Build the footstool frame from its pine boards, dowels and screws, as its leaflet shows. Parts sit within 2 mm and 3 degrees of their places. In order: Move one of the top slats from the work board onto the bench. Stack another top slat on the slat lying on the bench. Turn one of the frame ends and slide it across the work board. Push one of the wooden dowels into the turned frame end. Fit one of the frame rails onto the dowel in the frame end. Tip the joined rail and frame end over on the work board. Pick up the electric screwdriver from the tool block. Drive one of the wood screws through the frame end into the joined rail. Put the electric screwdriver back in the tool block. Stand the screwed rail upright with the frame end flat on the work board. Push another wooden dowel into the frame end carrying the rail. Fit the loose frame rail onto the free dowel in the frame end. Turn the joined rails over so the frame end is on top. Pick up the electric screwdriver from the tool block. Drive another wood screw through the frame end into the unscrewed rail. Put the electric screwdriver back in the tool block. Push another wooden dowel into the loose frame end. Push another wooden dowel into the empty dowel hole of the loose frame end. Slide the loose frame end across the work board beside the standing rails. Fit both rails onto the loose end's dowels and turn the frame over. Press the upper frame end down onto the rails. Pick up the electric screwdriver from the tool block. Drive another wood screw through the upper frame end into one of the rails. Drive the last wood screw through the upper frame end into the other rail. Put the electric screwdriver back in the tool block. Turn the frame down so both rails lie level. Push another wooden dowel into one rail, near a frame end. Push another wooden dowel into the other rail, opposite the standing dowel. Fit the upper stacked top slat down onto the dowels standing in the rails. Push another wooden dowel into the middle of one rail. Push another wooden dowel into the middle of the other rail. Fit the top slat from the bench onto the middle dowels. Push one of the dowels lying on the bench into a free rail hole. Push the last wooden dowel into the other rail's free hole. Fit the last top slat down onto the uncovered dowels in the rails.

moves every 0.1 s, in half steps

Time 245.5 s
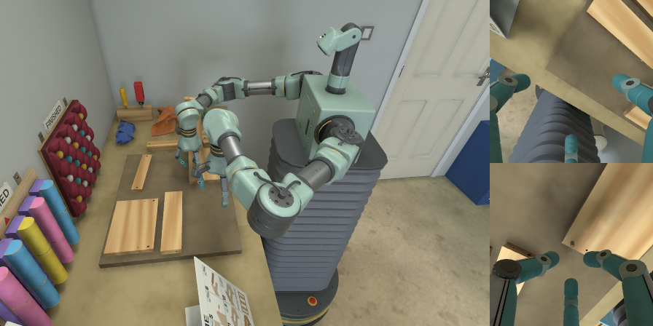C539 R457690481501600500599499517034t500475647i522513646m478512646e490635544 L493658409500600500403500526108t500562646i554469646m446469647e526610348

R501368502e488420494
R501370502
R501384502
R501412502
R501438502
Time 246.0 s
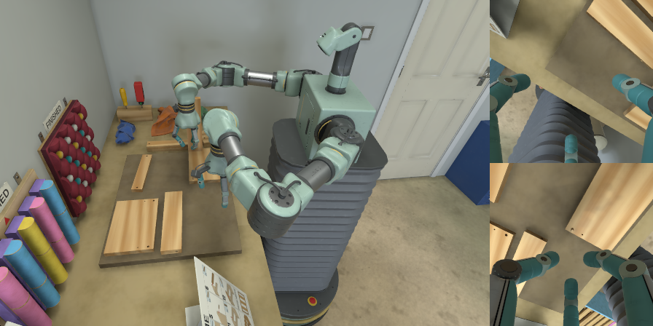C539 R457665481501600500599499517034t500475647i522513646m478512646e488618544 L493658409500600500403500526108t500562646i554469646m446469647e526610348

R502466503
R502484503
hold
hold
B500499500
B501492504
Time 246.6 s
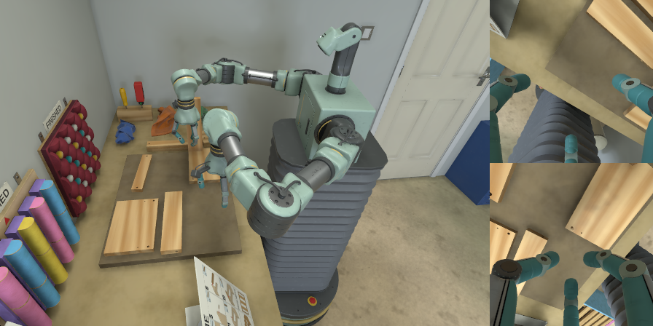C539 R456663481501600500599499517034t500475647i522513646m478512646e488615543 L493658409500600500403500526108t500562646i554469646m446469647e526610348

B502479510
R502498506500500500500 B504462517
B505449521
B506441525
B506438527
